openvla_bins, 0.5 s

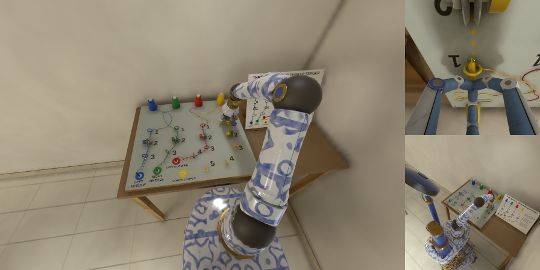R 146 -102 875, -4 34 94, -92 -39 10, 0, tips 0 -7 133, 7 5 133, -6 4 132. Base. Head -6 51. Camera 1426, 0 -62 -78

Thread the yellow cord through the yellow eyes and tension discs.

129 136 127 125 128 128 0 128 128 128 128 128 128 128 128 128 128 128 128 128 128
